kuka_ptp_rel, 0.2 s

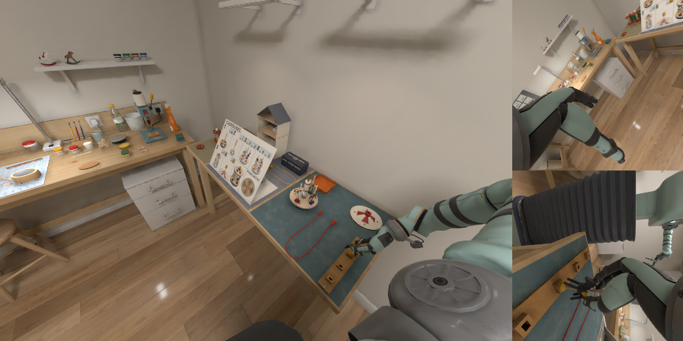R joints 45 104 -111 92 -10 69 -38, 226 -488 83, 53 22 -82, -29 95 6, 20, tips 13 23 105, 18 56 105, 3 56 106. L joints 90 112 -88 120 100 -57 49, 420 414 325, 0 0 -100, -100 0 0, 81, tips 13 10 103, 18 -89 104, 3 -90 105. Torso joints 331. Base. Camera 96 -36 653, 71 -33 -63, -40 -91 2

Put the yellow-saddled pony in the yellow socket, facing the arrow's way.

R: PTP_REL {A1 -1.50, A2 -2.43, A3 -0.11, A4 -1.90, A5 1.81, A6 -0.15, A7 -1.92}
R: GRIP(20.0)
